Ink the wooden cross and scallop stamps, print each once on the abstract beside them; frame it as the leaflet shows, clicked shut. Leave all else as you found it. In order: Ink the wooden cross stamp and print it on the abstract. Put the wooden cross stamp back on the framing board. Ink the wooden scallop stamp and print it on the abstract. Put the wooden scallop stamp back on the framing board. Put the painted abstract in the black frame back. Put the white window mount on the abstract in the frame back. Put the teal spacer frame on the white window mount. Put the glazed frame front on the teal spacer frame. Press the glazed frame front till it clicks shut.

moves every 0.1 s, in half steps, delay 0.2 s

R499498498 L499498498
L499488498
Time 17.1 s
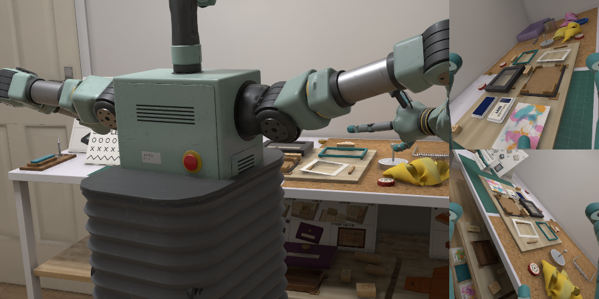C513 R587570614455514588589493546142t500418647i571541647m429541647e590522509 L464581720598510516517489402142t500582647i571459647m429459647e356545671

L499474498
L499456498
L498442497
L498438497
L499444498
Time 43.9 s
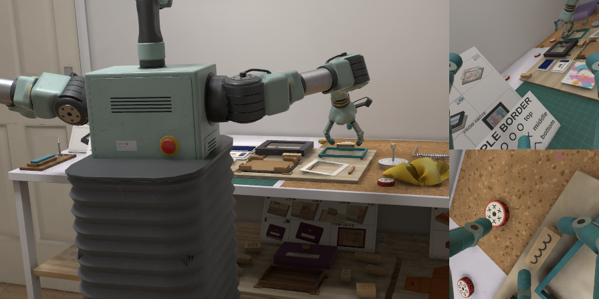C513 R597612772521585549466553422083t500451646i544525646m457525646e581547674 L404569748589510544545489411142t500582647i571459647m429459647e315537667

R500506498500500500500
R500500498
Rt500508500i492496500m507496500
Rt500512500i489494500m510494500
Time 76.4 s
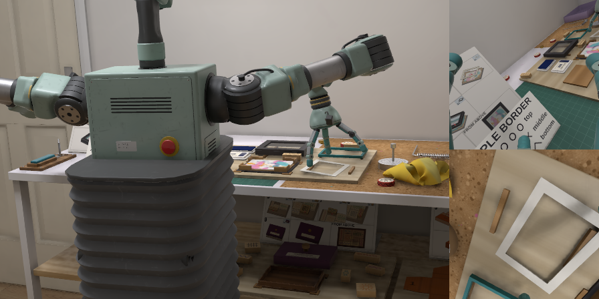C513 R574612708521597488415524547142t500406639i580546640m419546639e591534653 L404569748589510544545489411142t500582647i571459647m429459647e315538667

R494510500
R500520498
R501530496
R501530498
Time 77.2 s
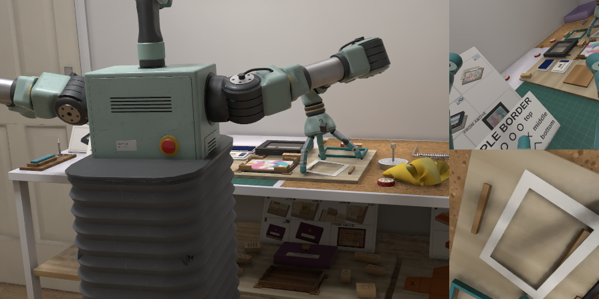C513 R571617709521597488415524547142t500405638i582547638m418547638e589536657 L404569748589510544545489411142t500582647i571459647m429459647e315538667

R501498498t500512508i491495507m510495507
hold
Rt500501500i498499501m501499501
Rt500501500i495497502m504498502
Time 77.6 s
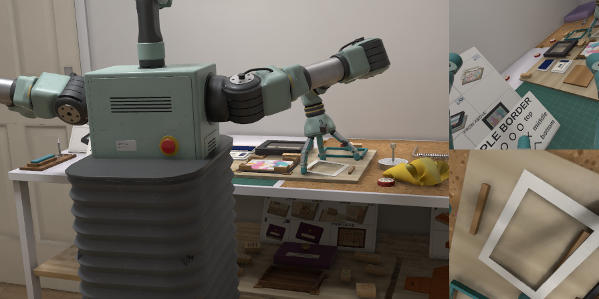C513 R571618709521597488415524547142t500412643i578545642m423545642e590536657 L404569748589510544545489411142t500582647i571459647m429459647e315538667

Rt500500499m504498501
Rt500503502i494497503m506497503
Rt500502501
hold
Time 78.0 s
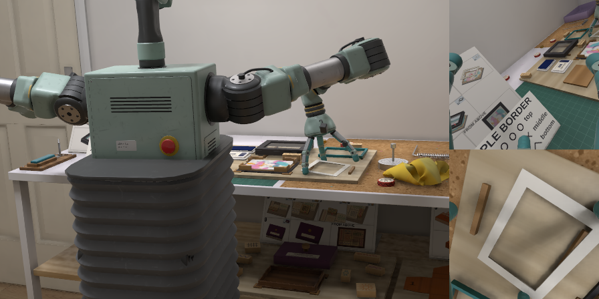C513 R571617709521597488415524547142t500415644i577543643m423543643e590536657 L404569748589510544545489411142t500582647i571459647m429459647e315538667

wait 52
R505480495
R511462493
R514446490m505499502
R514446490
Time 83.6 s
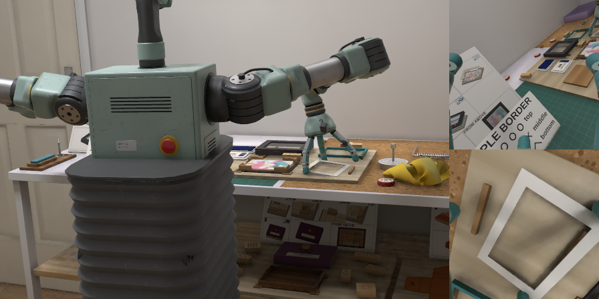C513 R572616709521597488415524547142t500416645i576542643m424542643e590536657 L404569748589510544545489411142t500582647i571459647m429459647e315538667

R510460491
hold
hold
hold
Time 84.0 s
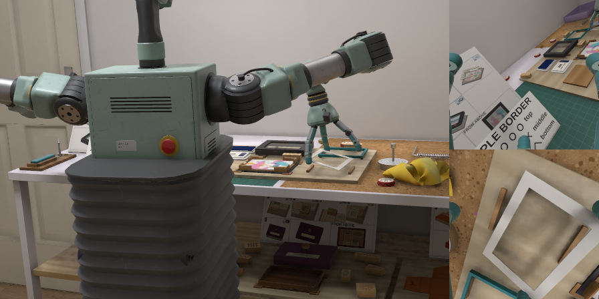C513 R574609708521597488415524547142t500416645i576542643m424542643e590532654 L404569748589510544545489411142t500582647i571459647m429459647e315538667

hold
hold
hold
hold
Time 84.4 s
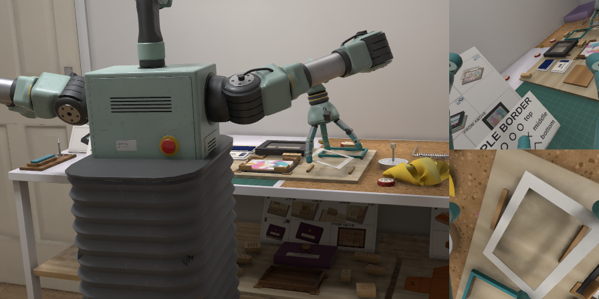C513 R574608708521597488415524547142t500416645i576542643m424542643e590532653 L404569748589510544545489411142t500582647i571459647m429459647e315538667

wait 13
R500498498501492498500
R500496498501482498500
R499496496501466496500
R499496496503454495500
R499496494502442493500
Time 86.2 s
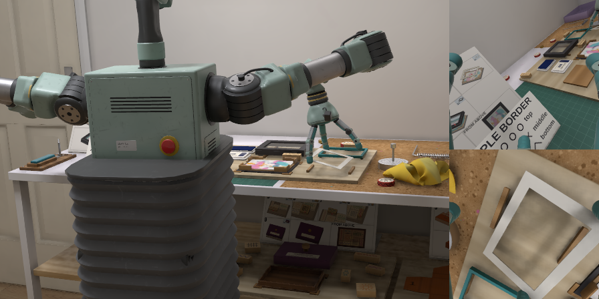C513 R574608708523597490413525542142t500416645i576542643m424542643e590532653 L404569748589510544545489411142t500582647i571459647m429459647e315538667

R499496494502436493500e511506477
R499494494502434493500
R499496494504434493500
R501496496504434491500
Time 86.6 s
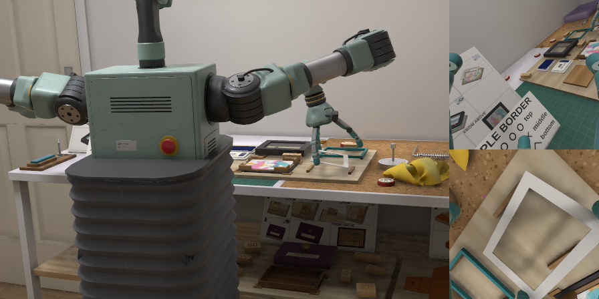C513 R574608708528596499405528514142t500416645i576542643m424542643e591531651 L404569748589510544545489411142t500582647i571459647m429459647e315538667

R501496496504434491500
R499496494502434491500e516514463
R499496494502434493500
R498498492502432493500
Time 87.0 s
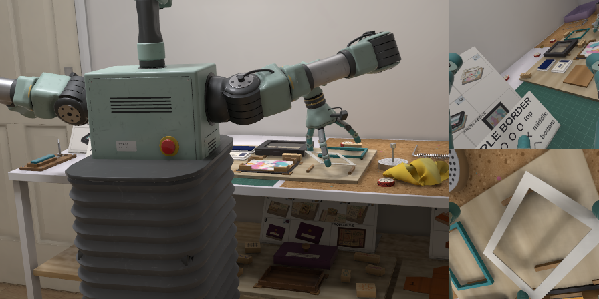C513 R574608707531594511408532479142t500416645i576542643m424542643e593532645 L404569748589510544545489411142t500582647i571459647m429459647e315538667

R498500492504432493500
R498500492504432493500
R498502492504434493500e514532449
R499500494504434493500e514532447
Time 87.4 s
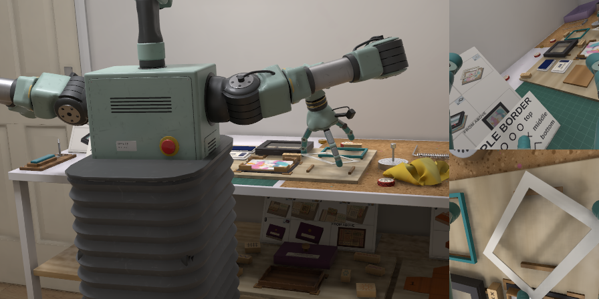C513 R573608707528593524423537447142t500416645i576542643m424542643e596535638 L404569748589510544545489411142t500582647i571459647m429459647e315538667

R499500494504436493500
R499502494502442493500
R499504494502452493500
R499516496501466496500
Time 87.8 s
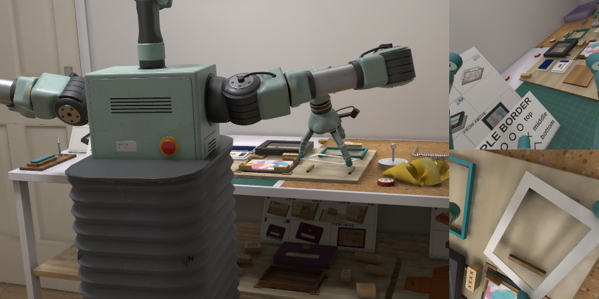C513 R573608707521591535449540424142t500416645i576542643m424542643e598540629 L404569748589510544545489411142t500582647i571459647m429459647e315538667

R501526496501480498500e503526489
R501536498
R501536498
R500526498
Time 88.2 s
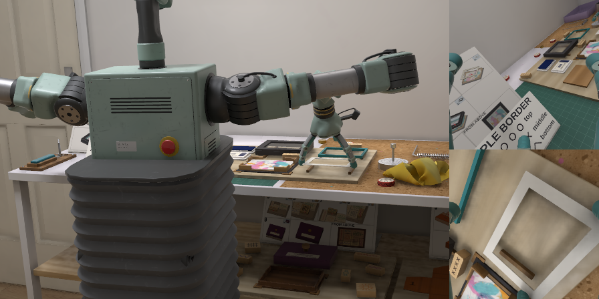C513 R572611706516591539465542416142t500416645i576542643m424542643e599543625 L404569748589510544545489411142t500582647i571459647m429459647e315538667

hold
R500502498
hold
hold
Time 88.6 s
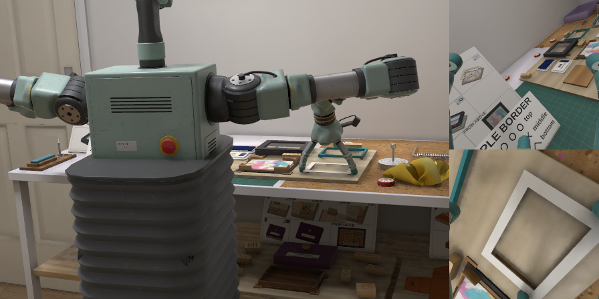C513 R572615706516591539466542416142t500416645i576542643m424542643e599545625 L404569748589510544545489411142t500582647i571459647m429459647e315538667

hold
hold
hold
hold
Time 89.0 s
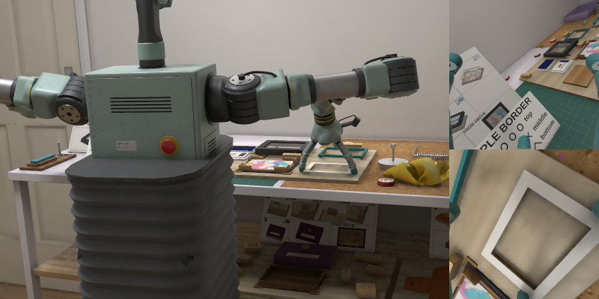C513 R572615706516591539466542416142t500416645i576542643m424542643e599545625 L404569748589510544545489411142t500582647i571459647m429459647e315538667

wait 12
Rt500498499i497500501m503500501
Rt500493496i501503498m499503498
Rt500491495i504504497m496504497
Rt500492495i505504496m495504496
Ri504503497m496503497
hold
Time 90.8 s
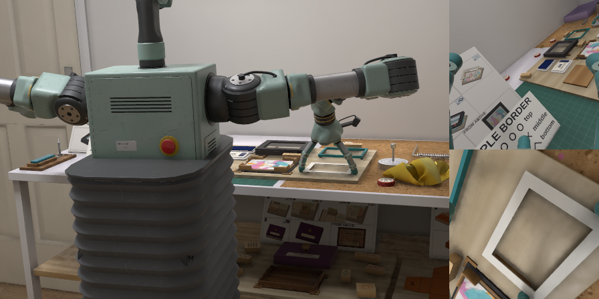C513 R572615706516591539466542416142t500411642i578544642m422545642e599545625 L404569748589510544545489411142t500582647i571459647m429459647e315538667

hold
R500496498
R500476498
R500454498t500504503i498499502m503498502
R500440498499512502500t500512507i490494507m510494507
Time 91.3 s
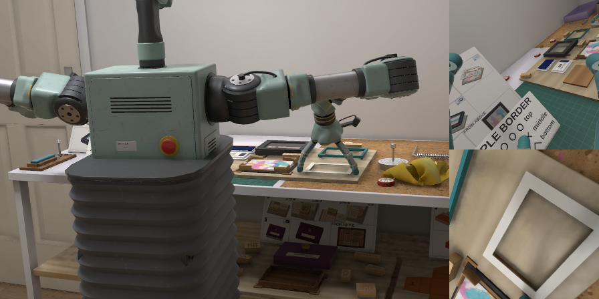C513 R572615706516591539466542416142t500406639i582547639m418547639e599545625 L404569748589510544545489411142t500582647i571459647m429459647e315538667

R501442498498526507500t500512507i490494507m510494507
R501460498495544512500t500510505i489494506m509495506
R502478500492556516500t500506502i492495503m508495503
R501492498490566519500t500505500i497499501m503498501
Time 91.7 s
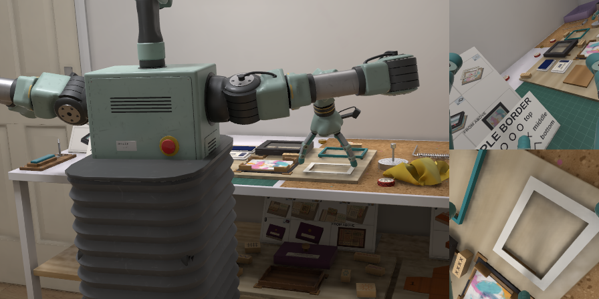C513 R573608706517591538461541418142t500415645i575543644m425543644e599543624 L404569748589510544545489411142t500582647i571459647m429459647e315538667

R503496497491570521500t500499499i498499501m502498501
R503498497493572520500i492496502m507496502e493486537
R503498497493572520500t500500501i498499500m502499500
R503498497491572521500t500504502i497498501m503498501
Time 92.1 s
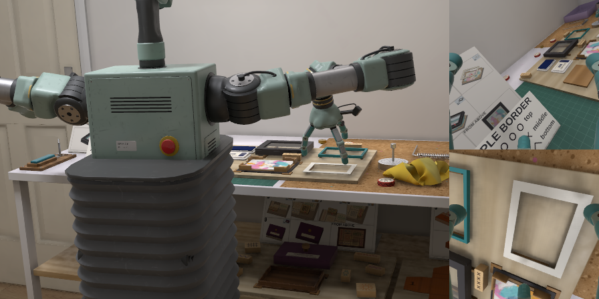C513 R573606706519594528432533434142t500422646i569540646m431540647e598541630 L404569748589510544545489411142t500582647i571459647m429459647e315538667

R506498499491572521500t500503501i503501499m498502499
R506498499491570521500m498501499
R506498499491570521500
R505498497491570521500
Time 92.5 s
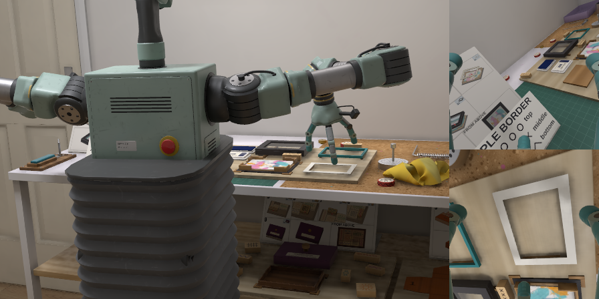C513 R574606705516597516408521466136t500423648i565538647m434538647e597540634 L404569748589510544545489411142t500582647i571459647m429459647e315538667

R505498497490570519500
R505498497492566518500
R503498497492562516500
R503500497493550514500
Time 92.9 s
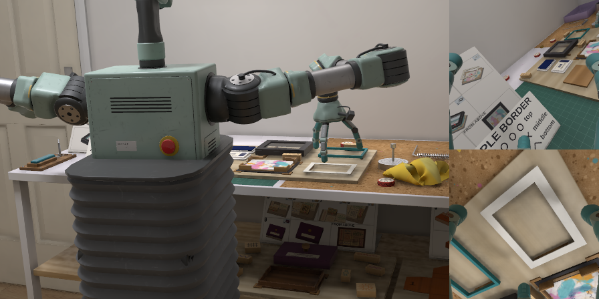C513 R574606705509599506400509503138t500423647i567538647m433539647e597540637 L404569748589510544545489411142t500582647i571459647m429459647e315538667

R503498497497536511500
R501498498498522507500
hold
R500498498
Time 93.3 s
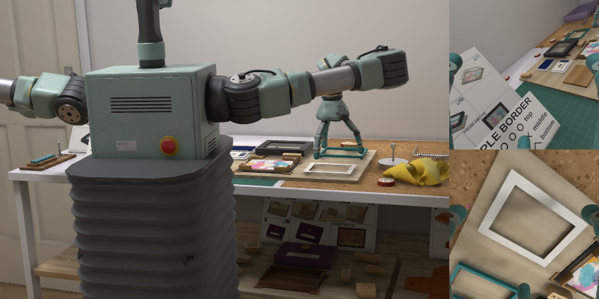C513 R575606705501600500406501533138t500423647i567538647m433539647e597542638 L404569748589510544545489411142t500582647i571459647m429459647e315538667

hold
hold
R499520496e499502504
R499540494
R499554494
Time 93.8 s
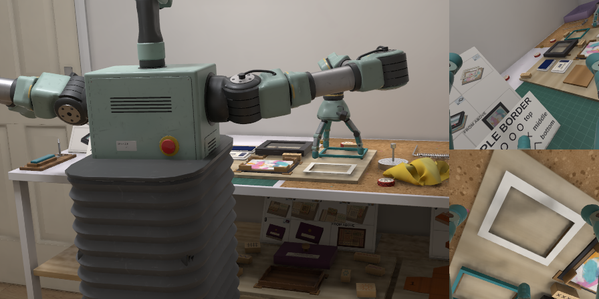C513 R575606705500600500407500537138t500423647i567538647m433539647e597542638 L404569748589510544545489411142t500582647i571459647m429459647e315538667

R499554494
R499550496
R499542496
R500528498
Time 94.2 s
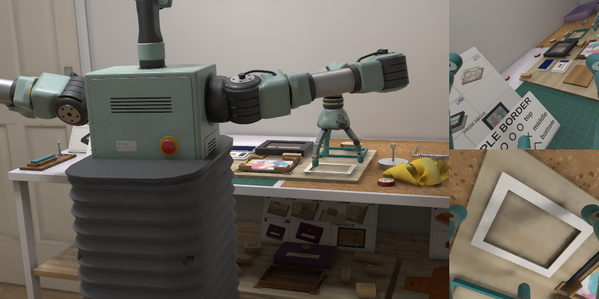C513 R575613704500600499407500537138t500423647i567538647m433539646e597544638 L404569748589510544545489411142t500582647i571459647m429459647e315538667

hold
hold
Rt500504500i497498500m504498500
Rt500512500i490494500m511494500
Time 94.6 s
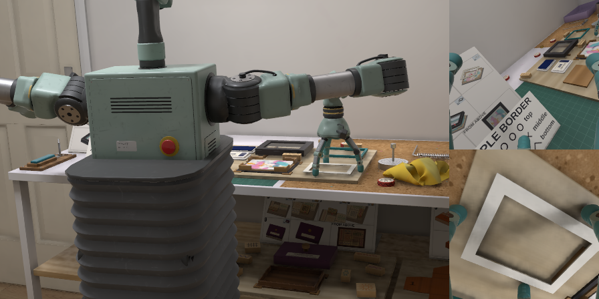C513 R574619704500600500407500537138t500423647i567538647m433539646e597547639 L404569748589510544545489411142t500582647i571459647m429459647e315538667

hold
Rt500501500i498499501m503498501
Rt500499501i496499502m504499502
hold
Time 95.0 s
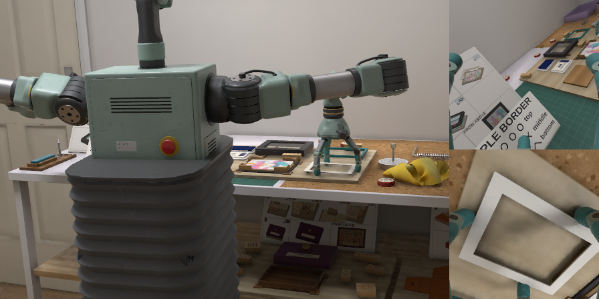C513 R574619704500600500407500537123t500432647i562534646m439534646e597547639 L404569748589510544545489411142t500582647i571459647m429459647e315538667

Rt500503500i493497501m507497501
hold
hold
hold
hold
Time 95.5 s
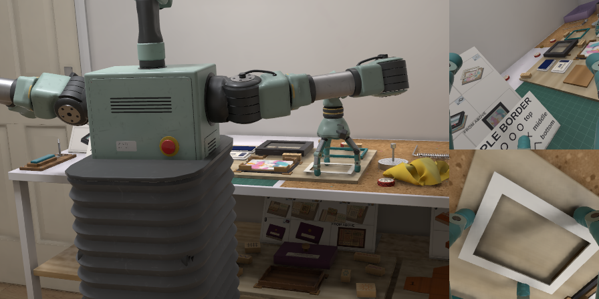C513 R574619704500600500407500537122t500432647i561533647m439534647e597547639 L404569748589510544545489411142t500582647i571459647m429459647e315538667

R500474498
R494452500
R467438515
R433442529
R400460544i494499501
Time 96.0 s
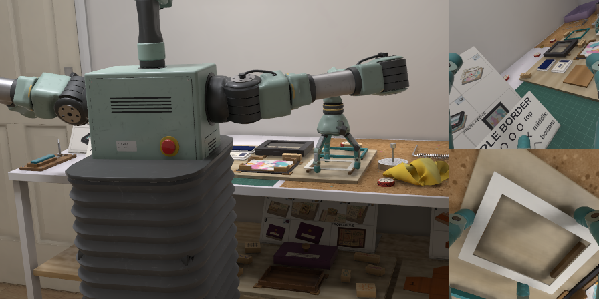C513 R574615704500600500407500537122t500432647i561533647m439533647e597546639 L405569748589510544545489411142t500582647i571459647m429459647e315538667

R381478552e465476598
R371492555500498500500e455486610
R368496558m506499501e448492614
R370498555e443496611
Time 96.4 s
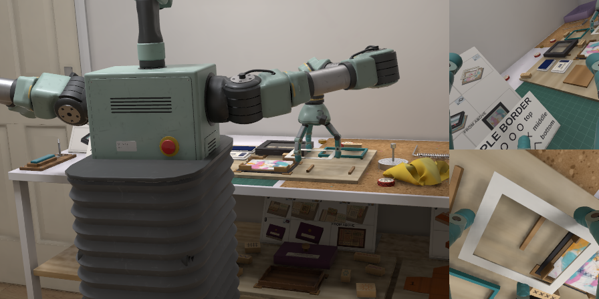C513 R559609712500600500407500537122t500432647i561533647m439533647e594542648 L404569748589510544545489411142t500582647i571459647m429459647e315538667

R375498554
R394498545
R418498535
R452498520
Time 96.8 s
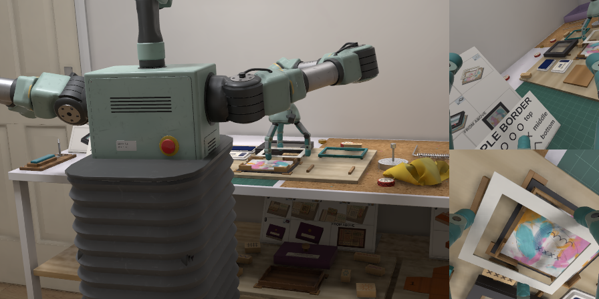C513 R538609721500600500407501537122t500432647i561533647m439534647e585540666 L404569748589510544545489411142t500582647i571459647m429459647e315538667

R477498508
hold
hold
hold
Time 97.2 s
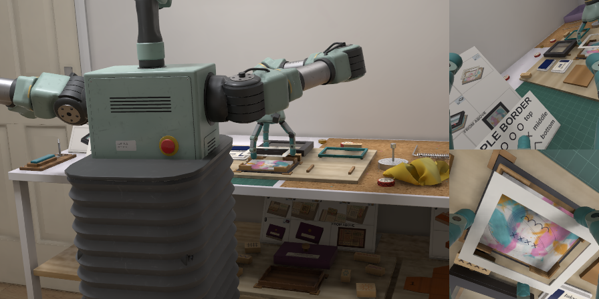C513 R530609725500600500407500537122t500432647i561533647m439534647e579540675 L404569748589510544545489411142t500582647i571459647m429459647e315538667

hold
R501512498
R501526498
R501534498
R501534498
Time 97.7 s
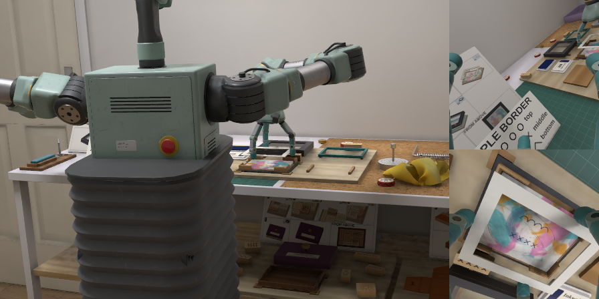C513 R529609725500600500407500537122t500432647i561533647m439534647e579541675 L404569748589510544545489411142t500582647i571459647m429459647e315537667

R501530498
R501524498i495499501m505499501
R501516498i498500500m502500500
Rt500499500i501500500m499500500
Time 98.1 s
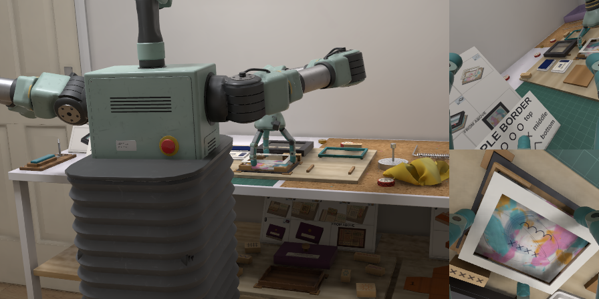C513 R530615725500600500407500537122t500432647i561533647m439534647e579544676 L404569748589510544545489411142t500582647i571459647m429459647e315538667

Rt500497500i502501500m498501500
Rt500496500i503502500m497502500
Rt500495500i504502500m496502500
Rt500495500i502502500m497503500
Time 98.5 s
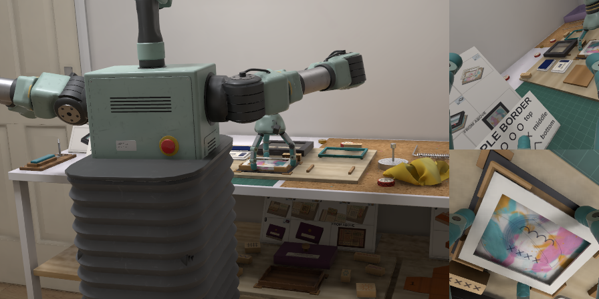C513 R530617725500600500407500537125t500431647i563534647m438534647e579546676 L404569748589510544545489411142t500582647i571459647m429459647e315538667

Ri501502500
Ri500502500
Rt500499499
hold
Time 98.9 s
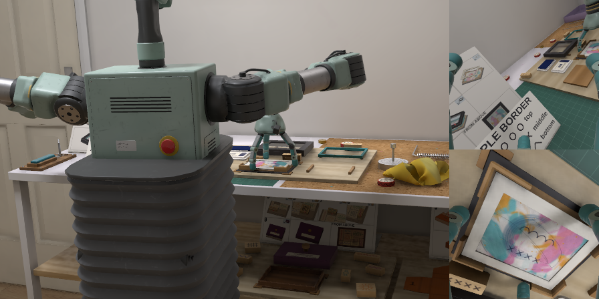C513 R530617725500600500407500537136t500424647i566537647m434538646e579546676 L404569748589510544545489411142t500582647i571459647m429459647e315538667

hold
R500474498
R504452499t500499500i501501500m499501500
R527434508
R556434519
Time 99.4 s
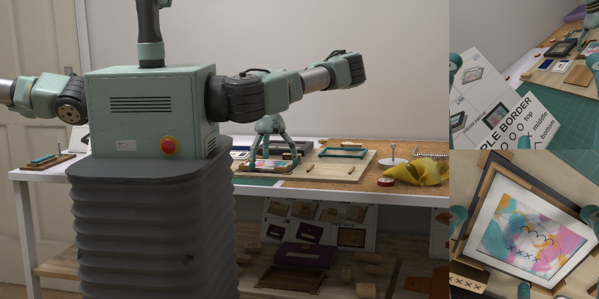C513 R530616725500600500407500537137t500424646i566538647m434538646e579545676 L404569748589510544545489411142t500582647i571459647m429459647e315538667

R590450531
R613470540
R627488545500502500500
R629494546
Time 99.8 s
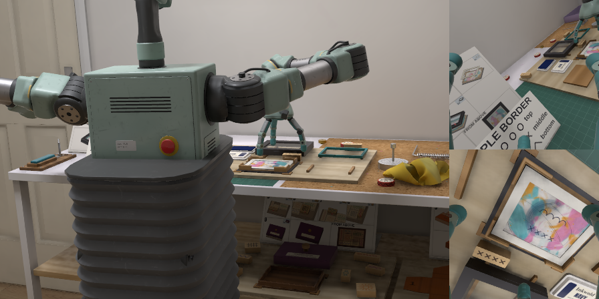C513 R538607728500600500407500537139t500423646i567539647m432539646e581540673 L404569748589510544545489411142t500582647i571459647m429459647e315538667

R631496546
R629496546
R629494546
R629496546
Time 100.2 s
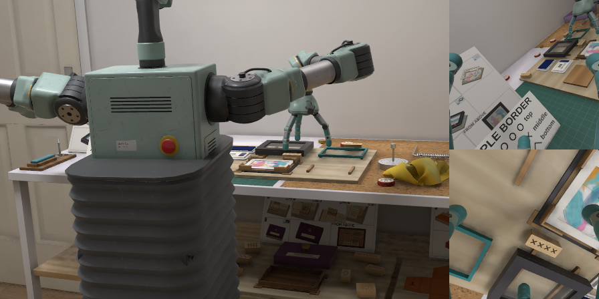C513 R559606736499600500407500537139t500423646i567539647m432539646e583539670 L404569748589510544545489411142t500582647i571459647m429459647e315538667

R627496547
R622496544
R604496536
R579496526
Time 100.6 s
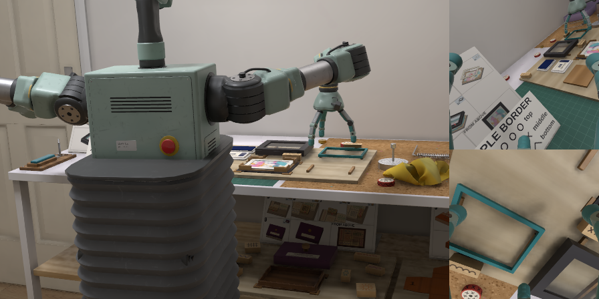C513 R580605744499600499407499537139t500423646i567539647m432539646e581540672 L404569748589510544545489411142t500582647i571459647m429459647e315537667

R547496513
hold
R506496500
hold
